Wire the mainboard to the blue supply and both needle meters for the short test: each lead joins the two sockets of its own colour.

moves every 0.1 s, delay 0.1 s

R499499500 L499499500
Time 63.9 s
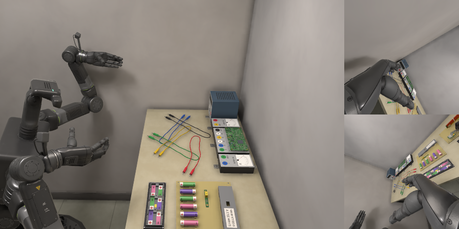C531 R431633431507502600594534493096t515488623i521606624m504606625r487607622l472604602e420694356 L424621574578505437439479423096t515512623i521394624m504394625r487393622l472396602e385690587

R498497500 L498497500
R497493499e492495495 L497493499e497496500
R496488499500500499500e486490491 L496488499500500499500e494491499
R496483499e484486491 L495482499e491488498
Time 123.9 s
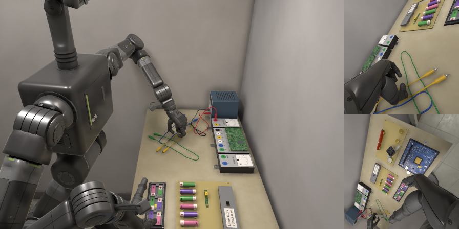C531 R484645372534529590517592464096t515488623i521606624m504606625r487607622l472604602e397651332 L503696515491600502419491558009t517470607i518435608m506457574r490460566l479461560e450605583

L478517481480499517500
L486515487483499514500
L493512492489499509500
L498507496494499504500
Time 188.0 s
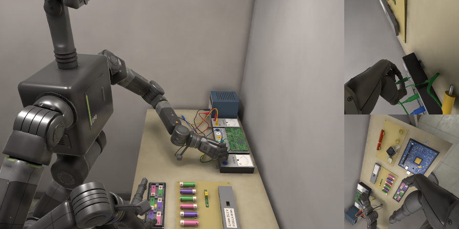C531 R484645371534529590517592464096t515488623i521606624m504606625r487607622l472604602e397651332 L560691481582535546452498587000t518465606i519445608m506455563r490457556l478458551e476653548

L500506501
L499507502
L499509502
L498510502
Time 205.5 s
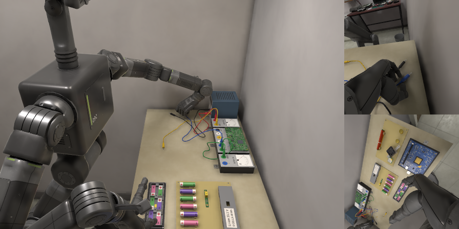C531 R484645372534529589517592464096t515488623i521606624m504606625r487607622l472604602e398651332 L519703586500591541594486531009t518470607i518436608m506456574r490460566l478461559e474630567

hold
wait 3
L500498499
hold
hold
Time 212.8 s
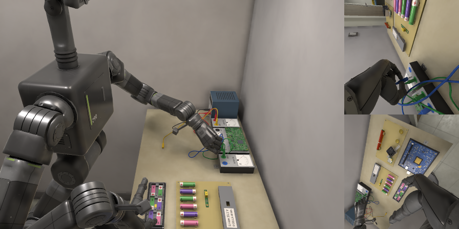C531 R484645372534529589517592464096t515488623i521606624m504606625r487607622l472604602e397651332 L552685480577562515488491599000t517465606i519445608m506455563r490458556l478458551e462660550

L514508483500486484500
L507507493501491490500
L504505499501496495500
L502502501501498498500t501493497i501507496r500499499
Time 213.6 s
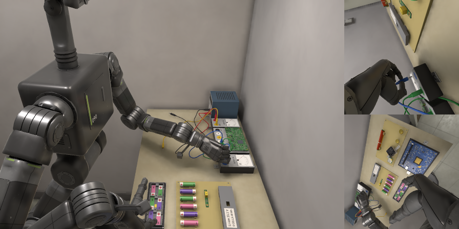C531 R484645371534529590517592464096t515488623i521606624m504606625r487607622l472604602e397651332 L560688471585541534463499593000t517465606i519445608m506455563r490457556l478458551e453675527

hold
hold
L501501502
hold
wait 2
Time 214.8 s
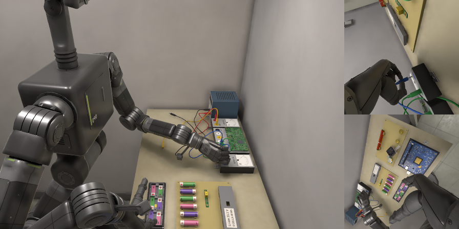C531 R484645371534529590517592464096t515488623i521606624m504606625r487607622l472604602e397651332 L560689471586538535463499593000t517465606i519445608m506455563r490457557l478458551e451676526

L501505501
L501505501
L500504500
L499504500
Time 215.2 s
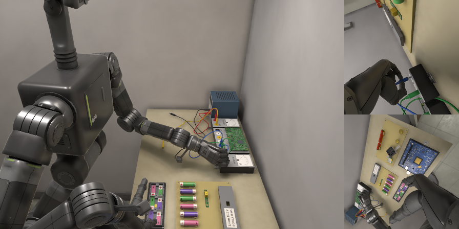C531 R484645371534529590517592464096t515488623i521606624m504606625r487607622l472604602e397651332 L560690471587533536463498593000t517465606i519445608m506455563r490457557l478458551e449677524

Lm500500501
Lt501494497i501506496r500500499
Lt501493497i501507496m500499500
Lt502492496i502508495m500500499
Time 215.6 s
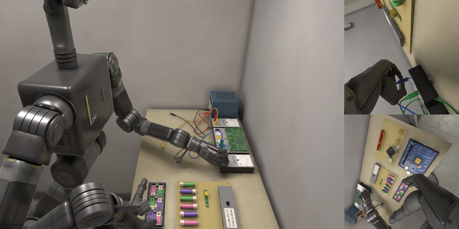C531 R484645371534529590517592464096t515488623i521606624m504606625r487607622l472604602e397651332 L559691470587533536463498593000t517465606i519445608m506455563r490457557l478458551e449677524

Lt502491496i502509495
L501503501t503486492i503514491
L501505501t503482490i503517488
L501507502
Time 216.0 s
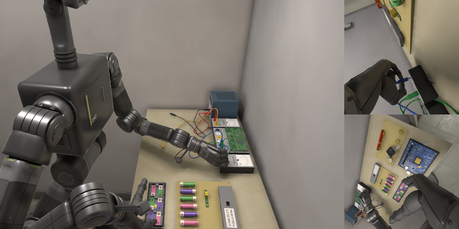C531 R484645371534529590517592464096t515488623i521606624m504606625r487607622l472604602e397651332 L559691470587533536463498593000t517464606i519444609m506455563r490457556l478458551e449677524

L501508502
L501507502
L500508502
L499510503
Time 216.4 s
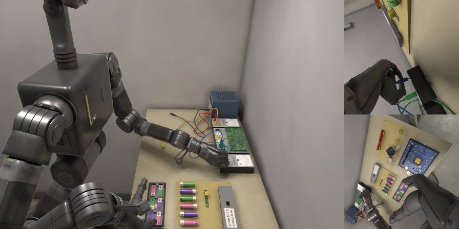C531 R483645371534529590517592464096t515488623i521606624m504606625r487607622l472604602e397651332 L559692470588533535463498593000t516464606i519444609m506455563r490457556l478458551e448678523

L499511503
L499512504
L499513504
L499514504
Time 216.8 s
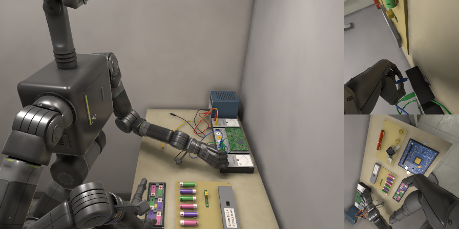C531 R483645371534529590517592464096t515488623i521606624m504606625r487607622l472604602e397651332 L559693471588533535463499593000t514464606i519444609m506455563r490457556l478458551e447678523

L498514504
L498511504
hold
L501500501500500501500
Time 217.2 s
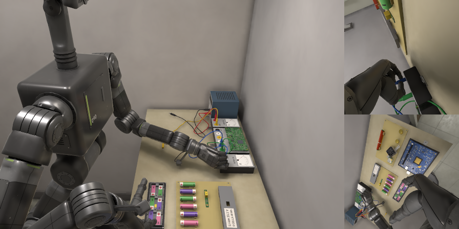C531 R483645371534529590517592464096t515488623i521606624m504606625r487607622l472604602e397651332 L559695471588532535463499593000t514463606i519444609m506455563r490457556l478458551e447678523

hold
hold
L500501501
hold
hold
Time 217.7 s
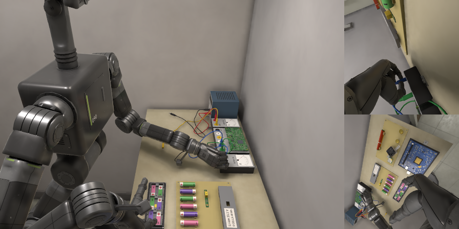C531 R484645371534529590517592464096t515488623i521606624m504606625r487607622l472604602e398651332 L559694471588533535463499593000t515463606i519444609m506455563r490457556l478458551e447678523

L500499501501500501500
L500498501t503487493i502514491
Lt501495498i501505498
L500498501t499501500i499500500
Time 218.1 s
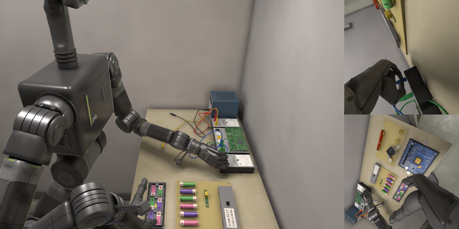C531 R484645371534529590517592464096t515488623i521606624m504606625r487607622l472604602e397651332 L559694471587533535463498593000t516463606i519444609m506455563r490457556l478458551e448678523

Lt499502500i499499500
Lt500502500i500498500
Lt500502499i500498499
Lt500505500i499493499m500500502r500501501l500501501
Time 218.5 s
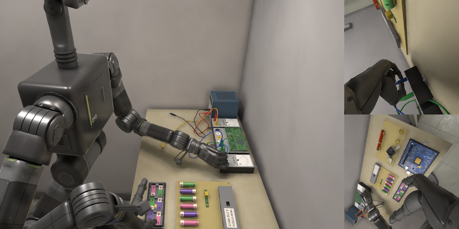C531 R484645371534529590517592464096t515488623i521606624m504606625r487607622l472604602e397651332 L559694471587533535463498593001t515465606i519443610m506455563r490457556l478458551e448678524

Lt501506501i499493499m500501506r500502504l500500503
Lt502503500i499495499m500502507r500501503l501502505
Lt502501500m500501507r500501506l501501503
L500500500i500500499m500500506r500501505l501502504
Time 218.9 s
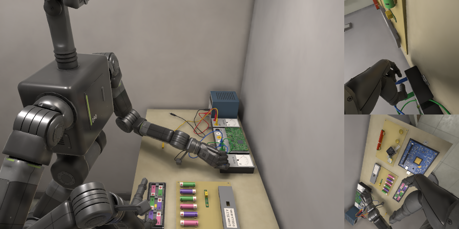C531 R484645371534529590517592464096t515488623i521606624m504606625r487607622l472604602e397651332 L559694471587533535463498593010t516471606i518435608m506456568r490459559l478459554e448678524

L499500500i500501500r500501505
L496499499r500500502
L490497499500500501500r500500502l500500502
L484494500501500501500
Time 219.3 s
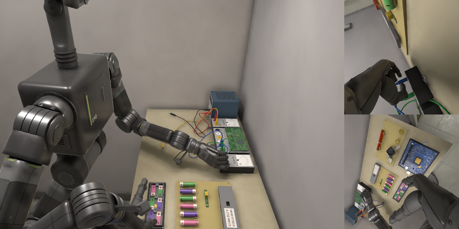C531 R484645371534529590517592464096t515488623i521606624m504606625r487607622l472604602e397651332 L559694471587533535463498593009t517470606i518436608m506457574r490460565l479461558e447678524

L475490507501502504500
L468487516502504508500
L462485531502508515500
L460486543503511521500
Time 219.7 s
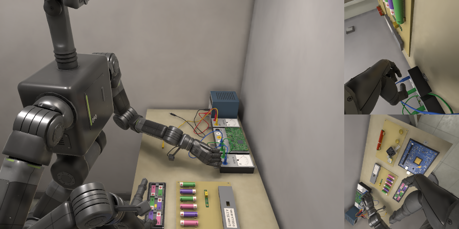C531 R484645371534529590517592464096t515488623i521606624m504606625r487607622l472604602e397651332 L549690473586537534466494594009t517470606i518436608m506457574r490460566l478461559e444676531

L464489554504512524500
L470494560505512526500
L477498564505512526500
L483499566505511526500
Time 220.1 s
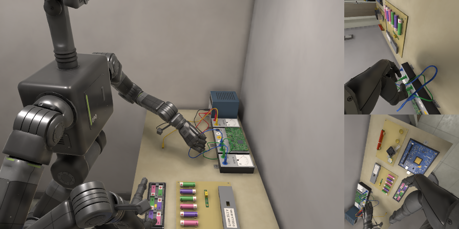C531 R484645372534529590517592464096t515488623i521606624m504606625r487607622l472604602e397651332 L534687491576560524485481597009t517470606i518436608m506457574r490460566l478461559e448654563

L485501566505510525500
L486501567505509524500
L486501567505509524500
L486502567504509524500
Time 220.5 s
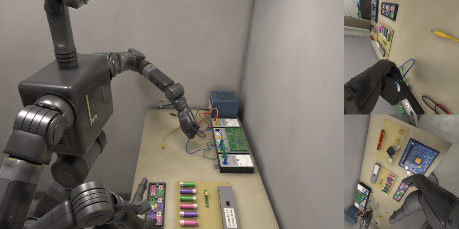C531 R484645372534529590517592464096t515488623i521606624m504606625r487607622l472604602e397651332 L526689516556581519507473596009t517470606i518436608m506457574r490460566l478461559e451619581

L486503564503509524500
L486504564503509524500
L486504565503510524500
L485506565503510524500
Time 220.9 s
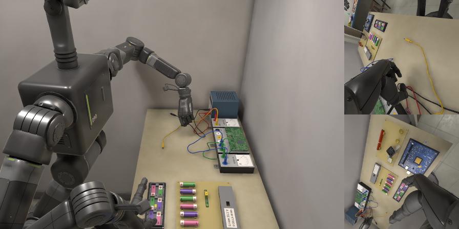C531 R484645372534529590517592464096t515488623i521606624m504606625r487607622l472604602e397651332 L519691542530594518528473592009t517470606i518436608m506457574r490460566l478461559e451609583

L484509565504510524500
L484511564506511525500
L484515558508512525500
L485518548510512523500
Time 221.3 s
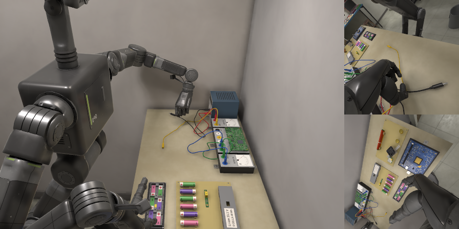C531 R484645372534529589517592464096t515488623i521606624m504606625r487607622l472604602e397651332 L513693564506598520545480587009t517470606i518436608m506457574r490460566l478461559e455618580

L488519534511510520500
L492516522510509516500
L496511511508506510500
L498507505505503505500
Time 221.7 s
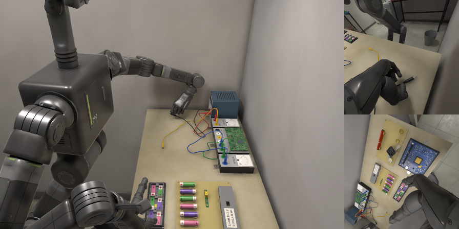C531 R484645372534529589517592464096t515488623i521606624m504606625r487607622l472604602e397651332 L506701583481592533564486576009t517470606i518436608m506457574r490460566l478461559e464629573

L499503501502501502500
hold
hold
hold
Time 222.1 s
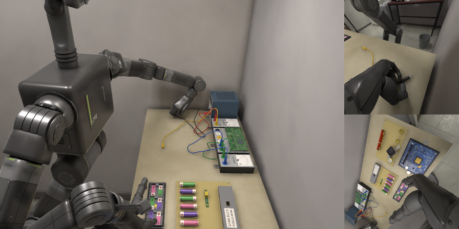C531 R484645372534529589517592464096t515488623i521606624m504606625r487607622l472604602e397651332 L505703585477590537567487573009t517470606i518436608m506457574r490460566l478461559e466631571

hold
hold
L501498498
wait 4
L499501499500499500500
L498503499500497500500
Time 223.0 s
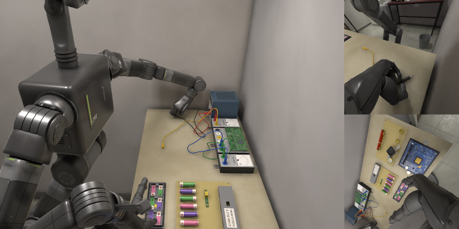C531 R484645372534529589517592464096t515488623i521606624m504606625r487607622l472604602e397651332 L506702584477590537567487573009t517470606i518436608m506457574r490460566l478461559e466631571

L497504499499496501500
L497504499499496501500
L498503499499497500500
L498503500499497500500
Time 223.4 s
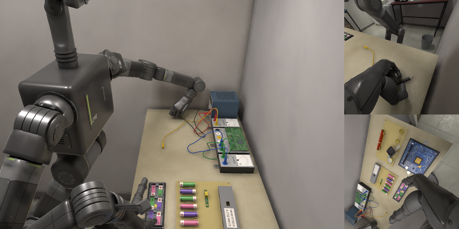C531 R484645372534529589517592464096t515488623i521606624m504606625r487607622l472604602e397651332 L504704584475590535563488577009t517470606i518436608m506457574r490460566l478461559e466632571

L498503500499497500500
L498504499499497501500
L498505499
L498505499500499500500
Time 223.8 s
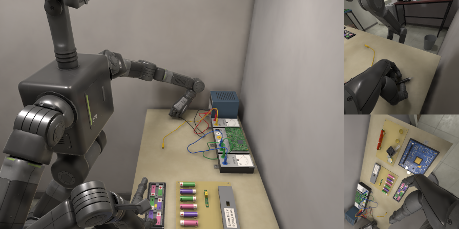C531 R484645372534529589517592464096t515488623i521606624m504606625r487607622l472604602e397651332 L503706584473591533560489579009t517470606i518436608m506457574r490460566l478461559e466632570

L499505500
L499505501
L499505501
L499505500
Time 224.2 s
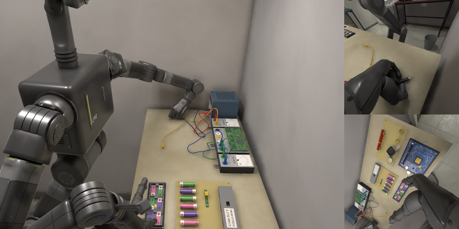C531 R484645372534529589517592464096t515488623i521606624m504606625r487607622l472604602e397651332 L503708584473591533560489580009t517470606i518436608m506457574r490460566l478461559e466633570

L500504500
L501499500
L501498500i499499501
hold
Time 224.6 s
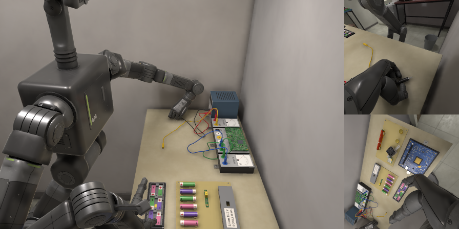C531 R484645372534529590517592464096t515488623i521606624m504606625r487607622l472604602e397651332 L503709584473591533560489580009t517470606i518436608m506457574r490460566l478461559e467634569

hold
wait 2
Lt500496500i500504500
Lt500495500i500505500
L501500499i501505500
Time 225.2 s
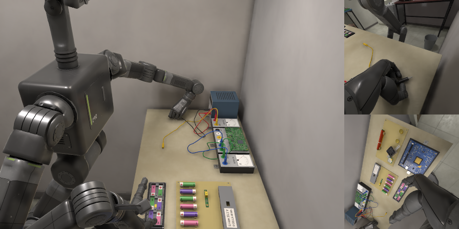C531 R484645372534529589517592464096t515488623i521606624m504606625r487607622l472604602e397651332 L503709584473591533560489580007t517469606i518438608m506457574r490460566l478461559e466634570

Li501505500
Lt500499500i501505500
Lt500498500i500505500
Lt500501499i500501499
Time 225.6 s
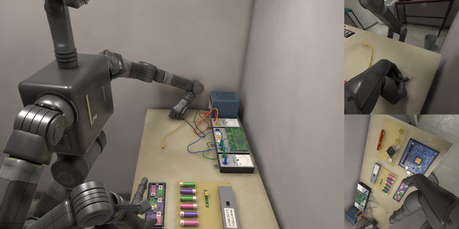C531 R484645372534529589517592464096t515488623i521606624m504606625r487607622l472604602e397651332 L503709584473591533560489580001t517466606i519444608m506457574r490460566l478461559e467634570

Lt501497498i501503498m500500499r500500499l500500499
L500500500t501494496i501506496m500500497r500500497l501500497
Lt501492496i501507496
Lt501492496i502509495m500500497r500500497l501499497
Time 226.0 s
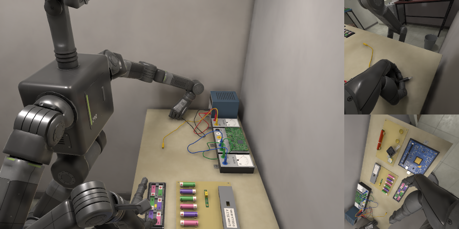C531 R484645372534529589517592464096t515488623i521606624m504606625r487607622l472604602e397651332 L503709584473591533560489580000t518465606i519444607m506456573r490460565l479461558e467634570

Li502509496m500500497r500500497l501499497
Lt500494498i500506497m500500497
Lt500496499i499504498m500500497r500500497l500500498
Lm500500497l500500498
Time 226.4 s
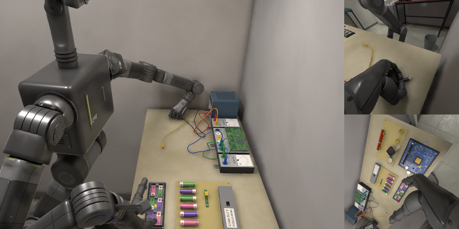C531 R484645372534529589517592464096t515488623i521606624m504606625r487607622l472604602e397651332 L503709584473591533560489580000t518465606i520445608m506456569r490460561l479460555e466634570

Lm500500497r500499497
Lm500500497l500499499
hold
L500496499
